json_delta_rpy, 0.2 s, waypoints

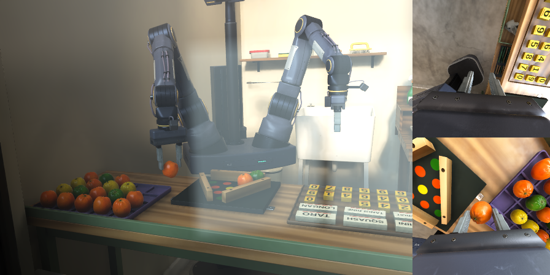R 416 -335 115, 0 -1 -100, 22 -97 1, 50. L 374 282 183, 0 0 -100, 88 -47 0, 36. Base. Camera 1615 -421 443, -97 17 -20, 18 98 -5

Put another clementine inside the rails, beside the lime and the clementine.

{"right": {"position": {"x": -4.5, "y": 114.1, "z": 8.9}, "rotation": {"roll": 0.3, "pitch": 0.2, "yaw": 4.0}, "grip": 0.43}, "left": {"position": {"x": 0.0, "y": -0.5, "z": 0.2}, "rotation": {"roll": 0.2, "pitch": 0.0, "yaw": 0.4}}, "base": {"forward": -0.2, "left": -0.1, "turn_left": 0.0}}
